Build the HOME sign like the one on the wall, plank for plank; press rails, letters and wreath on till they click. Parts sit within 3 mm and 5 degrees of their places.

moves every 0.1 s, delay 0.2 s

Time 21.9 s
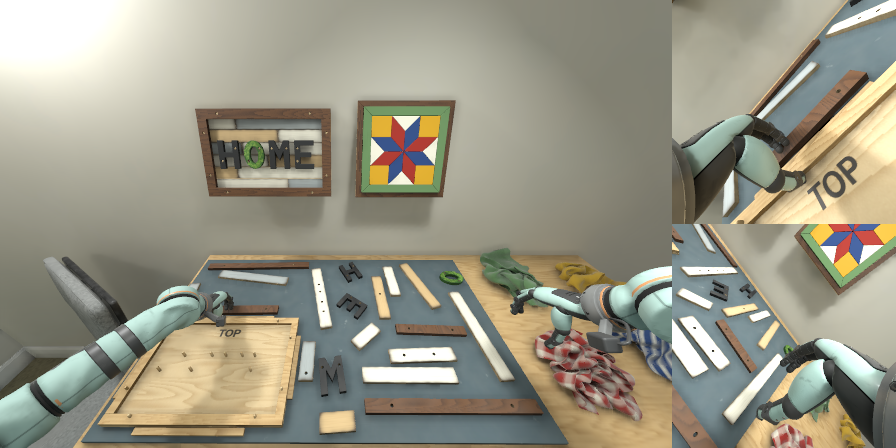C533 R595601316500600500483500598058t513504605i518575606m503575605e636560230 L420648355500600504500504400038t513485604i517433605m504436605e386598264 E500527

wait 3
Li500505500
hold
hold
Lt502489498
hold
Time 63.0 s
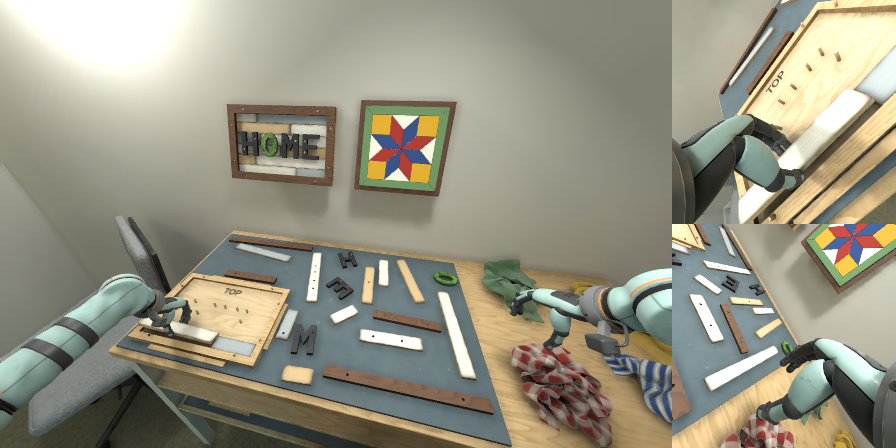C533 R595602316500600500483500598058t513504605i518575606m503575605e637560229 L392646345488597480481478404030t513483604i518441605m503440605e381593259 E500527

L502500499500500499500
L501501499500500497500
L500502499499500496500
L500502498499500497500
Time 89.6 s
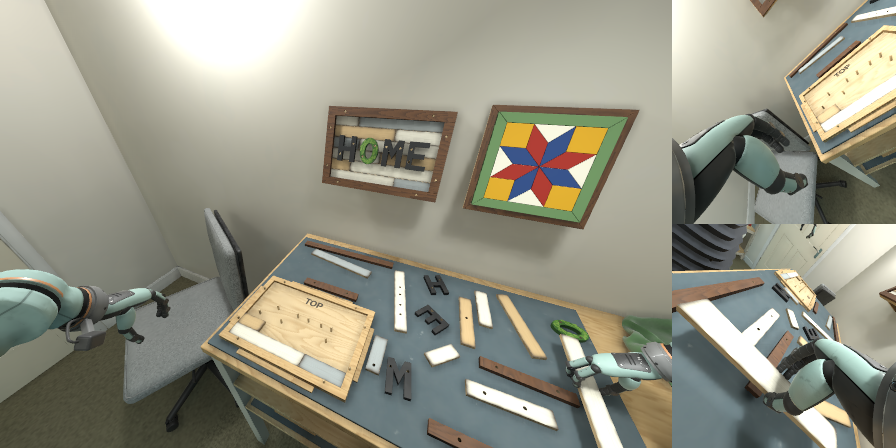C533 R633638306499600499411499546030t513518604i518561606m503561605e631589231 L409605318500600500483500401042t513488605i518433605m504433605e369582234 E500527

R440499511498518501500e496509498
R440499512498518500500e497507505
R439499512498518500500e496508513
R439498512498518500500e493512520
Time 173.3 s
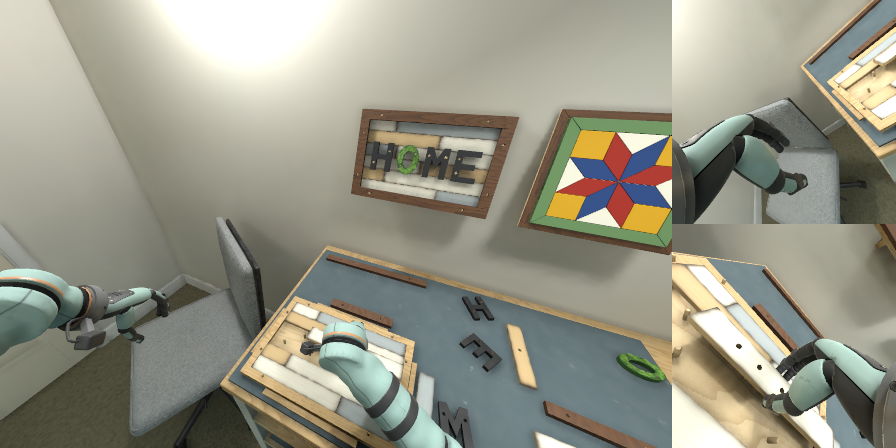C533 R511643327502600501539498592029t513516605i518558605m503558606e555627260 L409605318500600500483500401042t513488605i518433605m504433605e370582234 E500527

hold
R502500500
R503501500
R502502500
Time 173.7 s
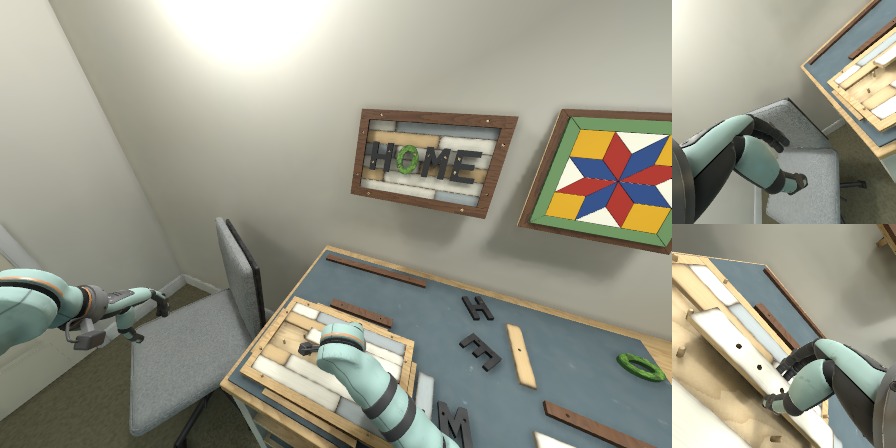C533 R511643327501600501540498592029t513516605i518558605m503558606e554627260 L409605318500600500483500401042t513488605i518433605m504433605e370582234 E500527

R502502500
R501502499
R500502499
R501502499
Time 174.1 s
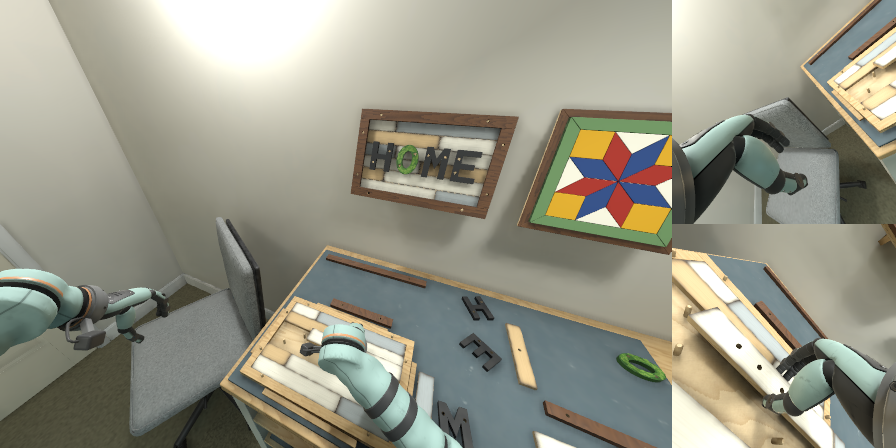C533 R511645327502600501540498592029t513516605i518558605m503558606e555627260 L409605318500600500483500401042t513488605i518433605m504433605e370582234 E500527

R501502499
hold
hold
R501499499500500501500
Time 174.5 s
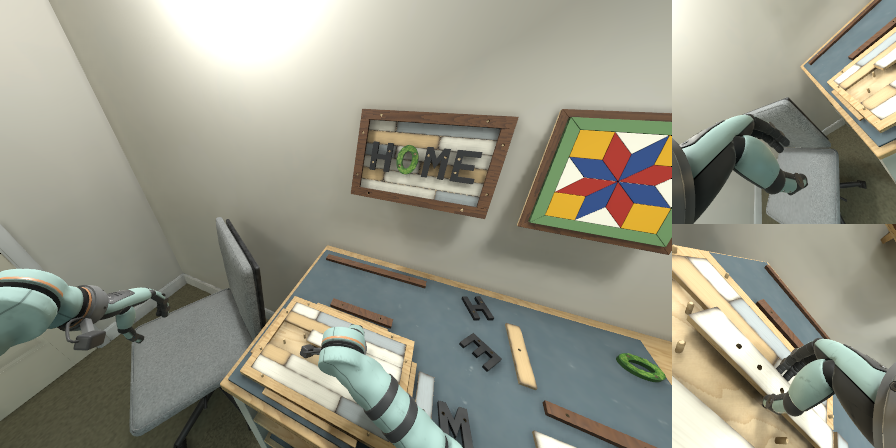C533 R511646327502600501540498592029t513516605i518558605m503558606e556628260 L409605318500600500483500401042t513488605i518433605m504433605e370582234 E500527

hold
hold
R501500500502500499500
R501502500503500498500
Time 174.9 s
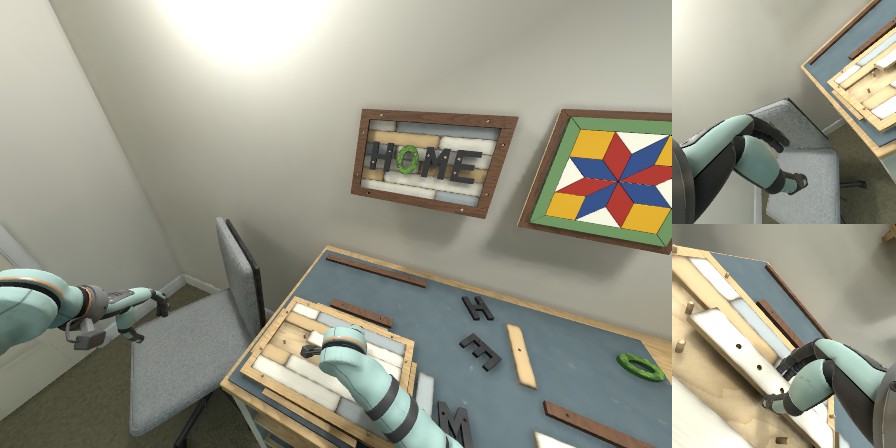C533 R511646327501600501540499592029t513516605i518558605m503558606e556628260 L409605318500600500483500401042t513488605i518433605m504433605e370582234 E500527

R501501499
R502500499
R502500500500500499500
R502499499499500498500
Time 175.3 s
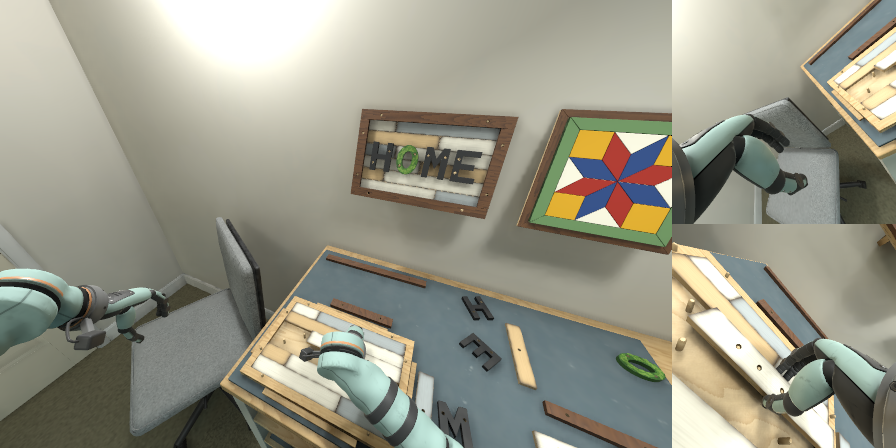C533 R511647327503600503540496592029t513516605i518558605m503558606e557628260 L409605318500600500483500401042t513488605i518433605m504433605e370582234 E500527

hold
hold
R501498500t501512498i500494499m500495499
Rt500504500i500498500m500498500
Rt500499500i500501500m500501500
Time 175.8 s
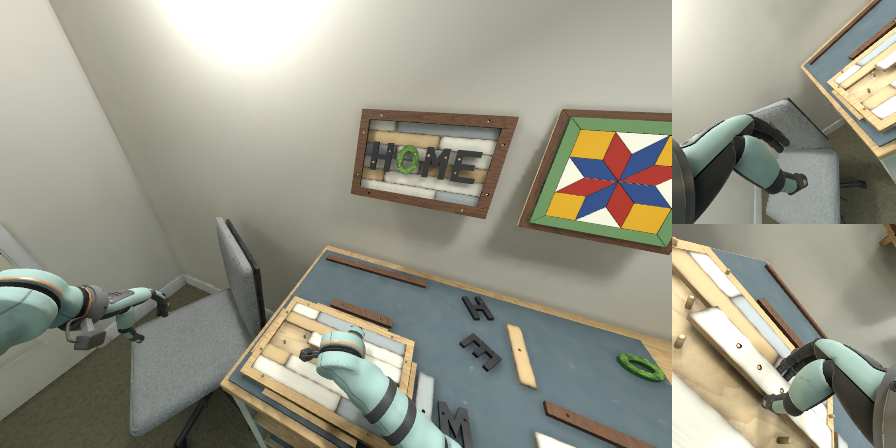C533 R512647327504600502539496592030t513515605i518557605m503557606e556628260 L409605318500600500483500401042t513488605i518433605m504433605e370582234 E500527

Rt500499500i500502500m500501500
R501498499t500499500i500502500m500502500
R501498499502500500500t500498500i500503500m500503500
R500500498507500497500t500496500i500507500m500508500e508499502
R500502497512500494500t500496499m500507499
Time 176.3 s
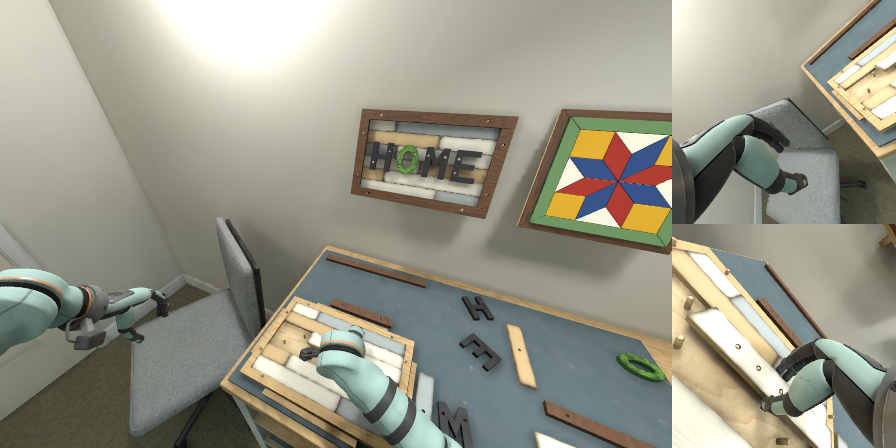C533 R512647327504600502539496592034t513513605i518559606m503559606e556628260 L409605318500600500483500401042t513488605i518433605m504433605e370582234 E500527

R501501500509500496500t500499499
R503499503t500502500
R503498503
R502498503t500503500
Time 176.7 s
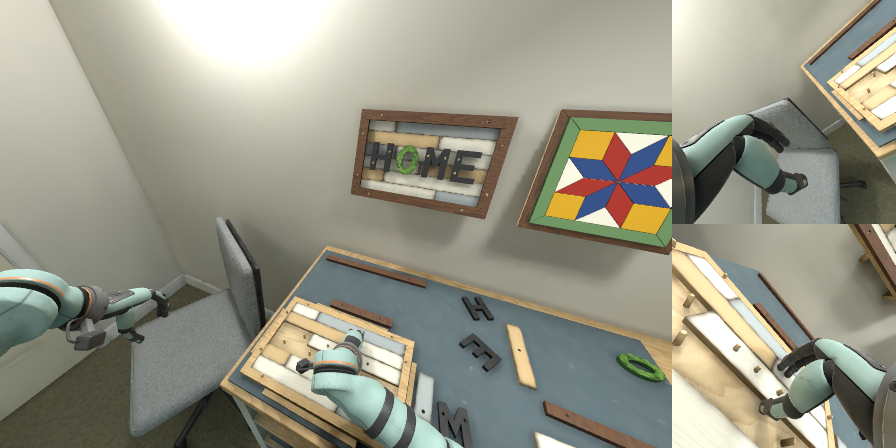C533 R511648327510598515539482590044t513509604i518566606m503566605e560628260 L409605318500600500483500401042t513488605i518433605m504433605e370582234 E500527

R501498500
R500496497t500506500
R500486497498500502500t500507500
R501476498495500504500t500506500
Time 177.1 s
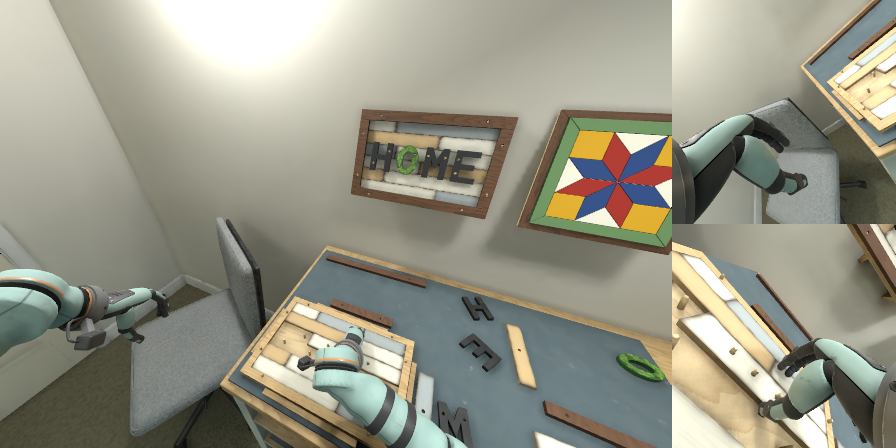C533 R512648329510598515539482590046t513508605i518566606m503567605e560627261 L409605319500600500483500401042t513488605i518433605m504433605e370582235 E500527

R501477499491500506500t500501500
R501483500488500507500t500499500e482497503
R502491500492500504500t500498500e489498504
R501496500
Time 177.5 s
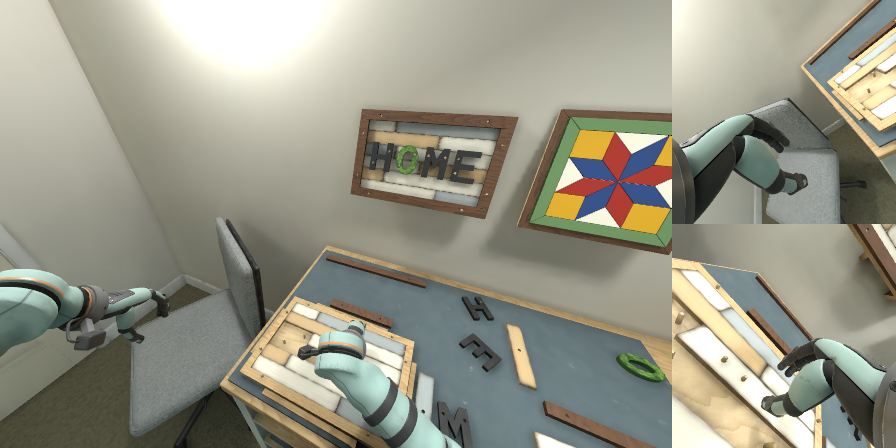C533 R512640328504600507540492591040t513514605i518566606m503567605e555627260 L409605318500600500483500401042t513488605i518433605m504433605e370582234 E500527

hold
hold
R513494498500498500500 L514501497500505500500
R527489496500495501500 L529505495500511500500
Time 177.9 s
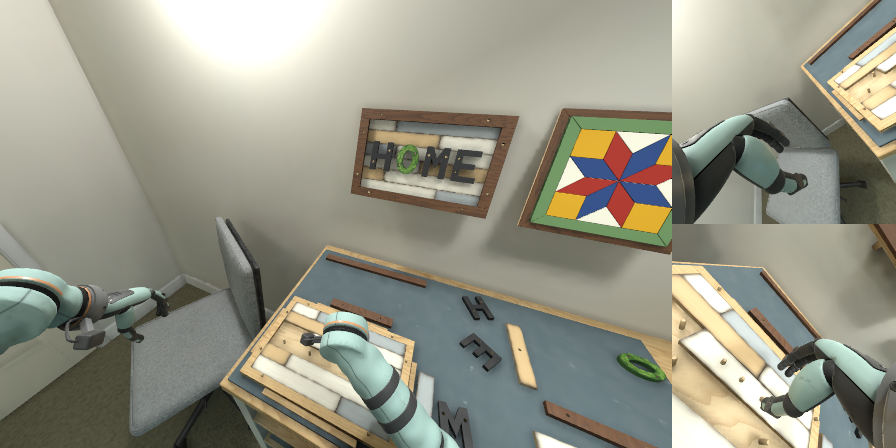C533 R512638328500600500540500592041t513513605i518566606m503567605e552627260 L409605318500600500483500401042t513488605i518433605m504433605e370582234 E500527

R540484495500492501500 L543508493500516500500e507513515
R549480494500490500500 L553511492500520500500e510518520
R554478494500490500500e544498498 L558512492500523499500e513520525
R555478494500490500500e549495499 L559513491500524499500e517522528
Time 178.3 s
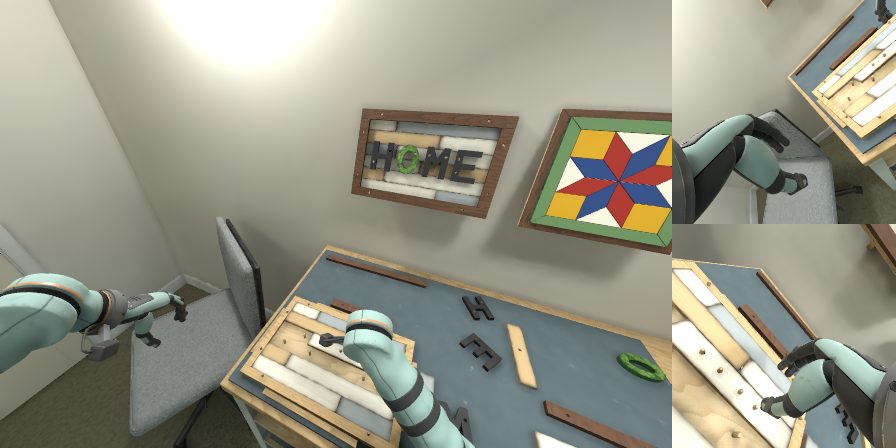C533 R522634327500600500533500594041t513512605i518566606m503567605e560628258 L421608317500600500468500405042t513488605i518433605m504433605e371585238 E500527

R555477493500489499500e544494495 L559513491500523499500e521523531
R555477493500489499500e539493493 L560513491500523499500e525524533
R555477493500489500500e539490492 L560513491500524499500e530524533
R555477493499489500500 L559513491500524499500e534523532
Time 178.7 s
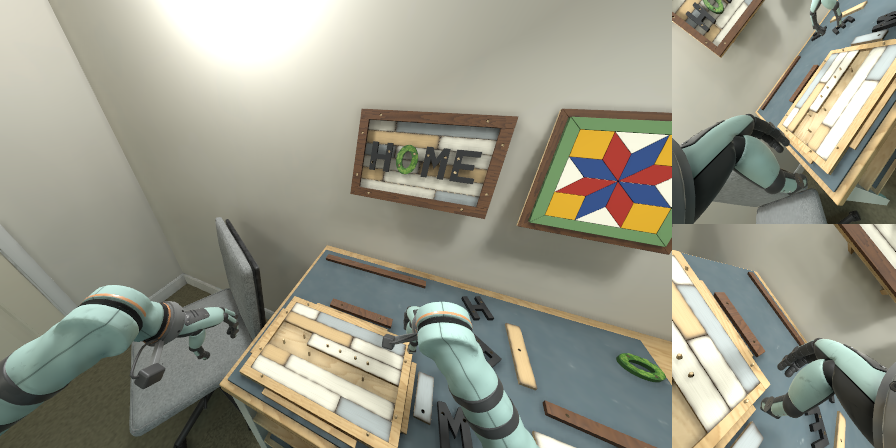C533 R546624324500600500517500599041t513512605i518566606m503567605e579627256 L446614313500600500438500422042t513488605i518433605m504433605e378594251 E500527

R555477493499489500500 L560513491500523499500e538521531
R554478493500490500500 L560513491500523499500e541519530
R552479494500490500500 L559513491500523499500e544517527
R548480494500491500500 L559513490500523499500e546514525
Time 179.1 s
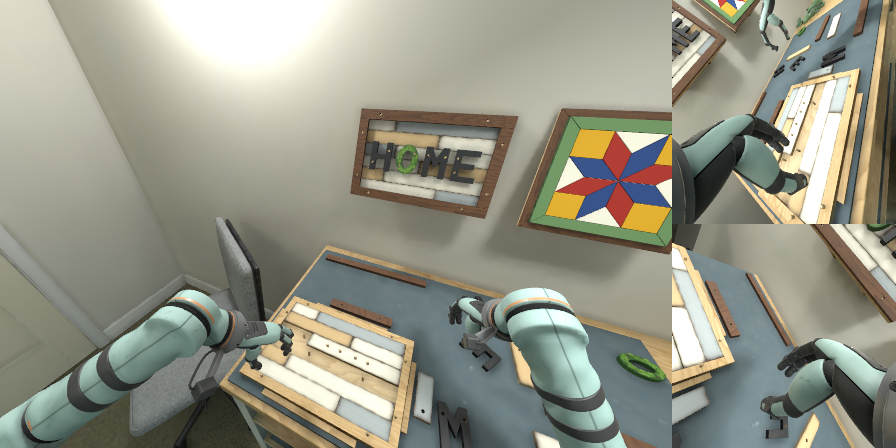C533 R570614321500600500499500600041t513512605i518566606m503567605e597621252 L472621310500600500414500449042t513488605i518433605m504433605e393604265 E500527

R536483495500493500500 L559513491500524499500e548511522
R524489496500495500500 L558514491500524499500e551509520
R511494498 L558514491500523499500e552506517
R502497499 L558513491500523499500e554503514
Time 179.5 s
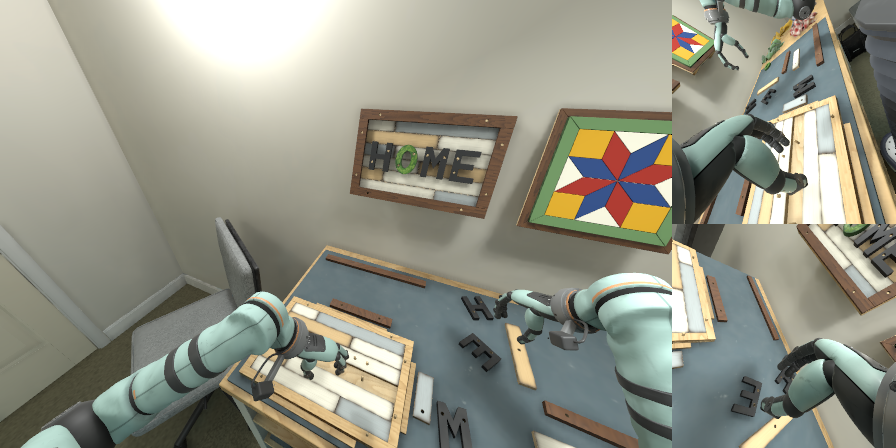C533 R591606319499600500485500599041t513512605i518566606m503567605e607615248 L498627306501600499401500483042t513488605i518433605m504433605e413609277 E500527

R499498499500500499500 L558512491500523498500e554495514
L557514491501522498500e552487515
L552516492501518499500
L545518493501514499500
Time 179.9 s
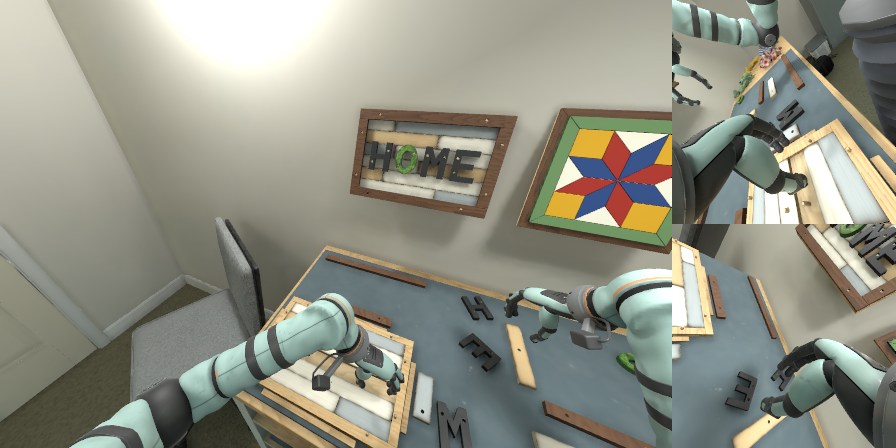C533 R594605319499600500483500599041t513512605i518566606m503567605e609614247 L524634302501600499402501519042t513488605i518433605m504433605e437610284 E500527

L533517494500508499500
L521514496500503499500e521498497
L509508498
hold
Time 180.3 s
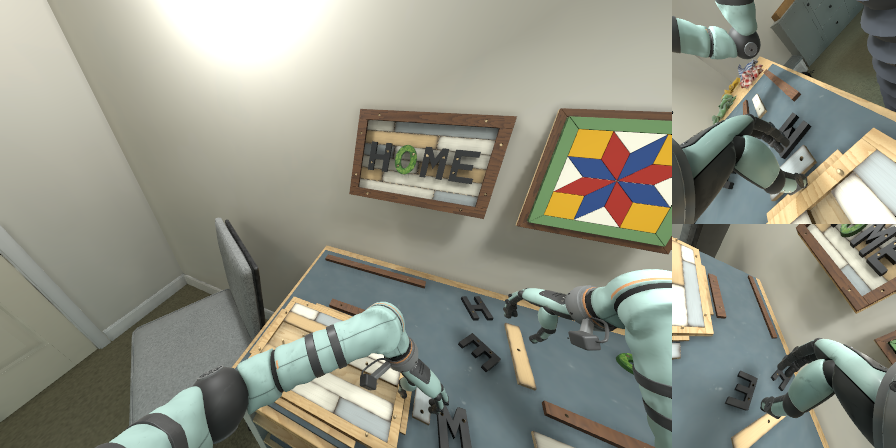C533 R593605319500600500483500599041t513512605i518566606m503567605e608614247 L544642300501600499408501540042t513488605i518433605m504433605e456606286 E500527

hold
hold
hold
hold
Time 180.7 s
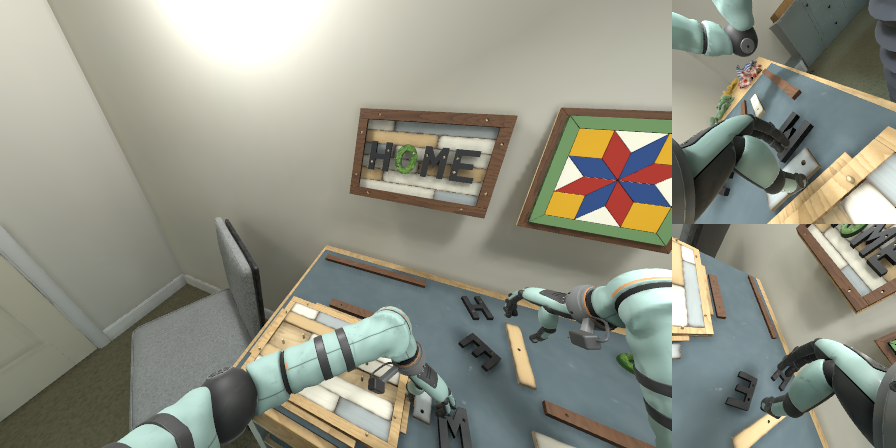C533 R593605319500600500483500599041t513512605i518566606m503567605e609614247 L547644299502600499409502541042t513488605i518433605m504433605e458605285 E500527

hold
R498498499
hold
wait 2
L499501501
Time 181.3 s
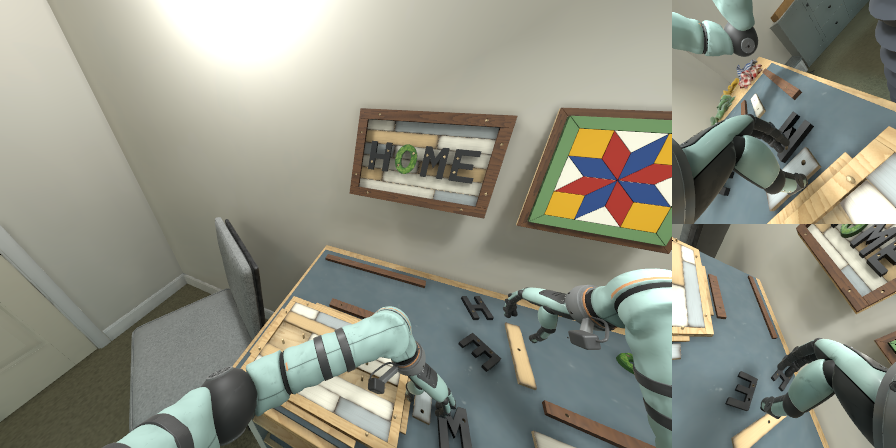C533 R593605319500600500483500599041t513512605i518566606m503567605e609614247 L547644299502600499409502541042t513488605i518433605m504433605e458606285 E500527

L498504502
L497507501501500499500
L497508500
L498507500
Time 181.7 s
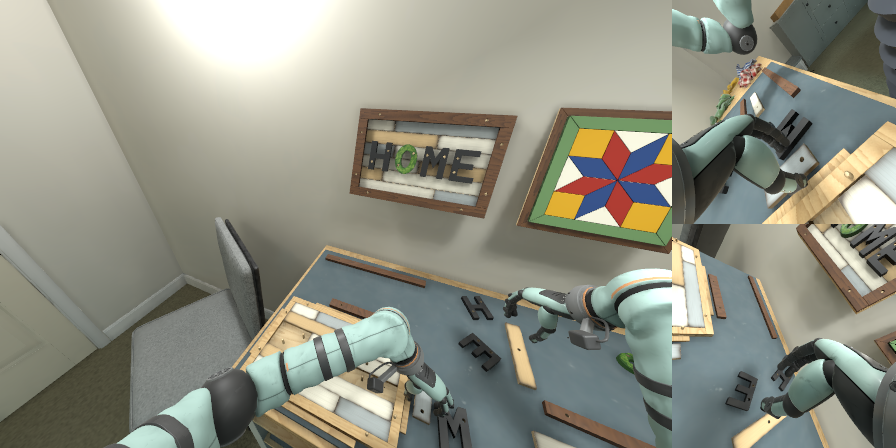C533 R593605319500600500483500599041t513512605i518566606m503567605e609614247 L547646300502600499409502541042t513488605i518433605m504433605e458606285 E500527

L499506500
L497503500
R499498499 L494500501
L491500503t500503500
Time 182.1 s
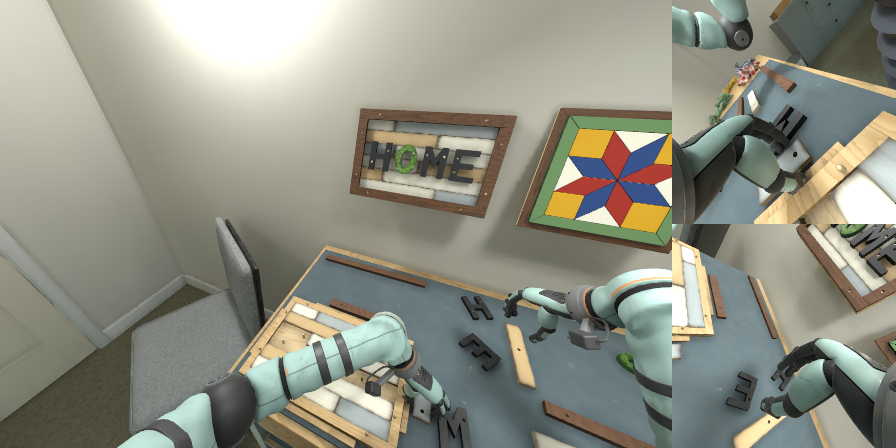C533 R593605319500600500483500599041t513512605i518566606m503567605e609614248 L546649301502600500409502541040t513486604i518433605m504433605e458607284 E500527

L488500504
L490497503t500509500
L494494502t500515501
L499488500t500518501
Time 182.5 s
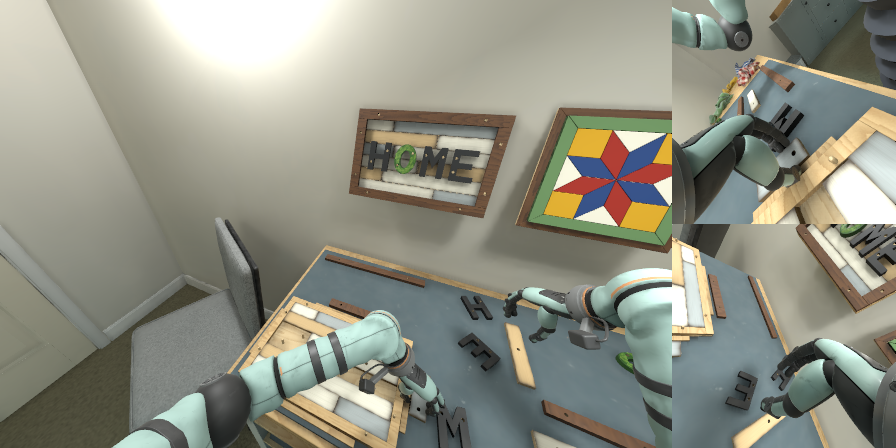C533 R593605319499600500483500599041t513512605i518566606m503567605e608614248 L543649302502600500409502541030t513476603i518433605m504433605e455608285 E500527

L504484497t499520501
L504489497t500509501
L502494498t500498500
L500497498t500494500
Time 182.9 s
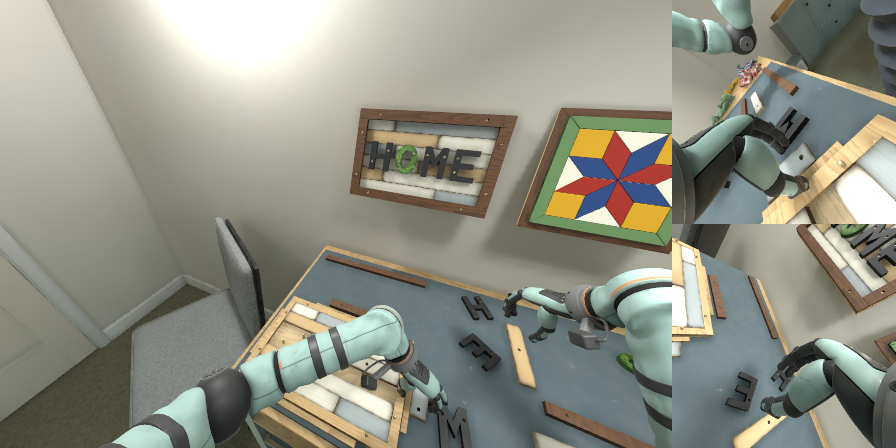C533 R593605319500600500483500599041t513512605i518566606m503567605e609614247 L545645301502600500409502541047t513493604i518433605m504433605e456606286 E500527

hold
L500499497499500499500
L504499487496500493500
L508500476494500486500
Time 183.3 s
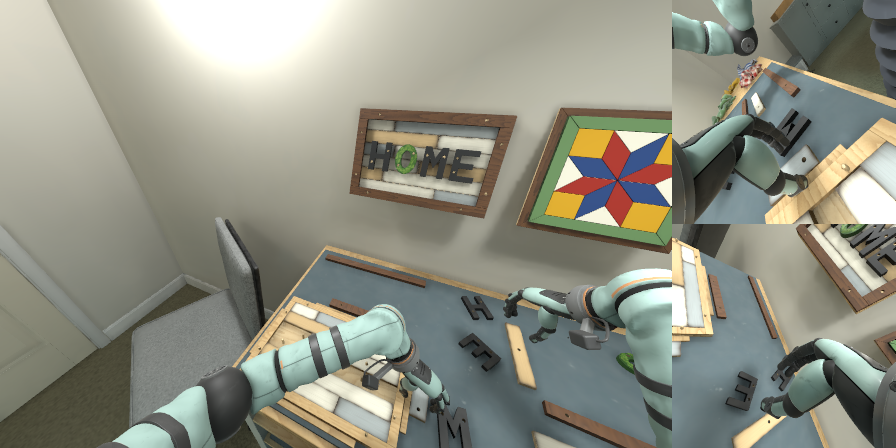C533 R593605319499600500483500599041t513512605i518566606m503567605e609614247 L545644301502600500409502541043t513489604i518433605m504433605e456606286 E500527

L509502475494500486500
L507504479495500489500
L504506487497500493500
L501508496
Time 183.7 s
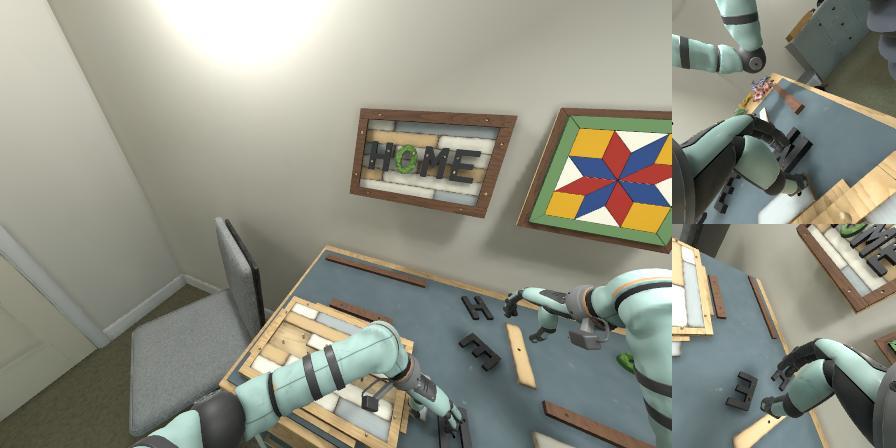C533 R593605319500600500483500599041t513512605i518566606m503567605e609614247 L549645292520598491411522540043t513489604i518433605m504433605e454613280 E500527

L499506499
L499503500
L502501506e505494506
L505500513e508486513
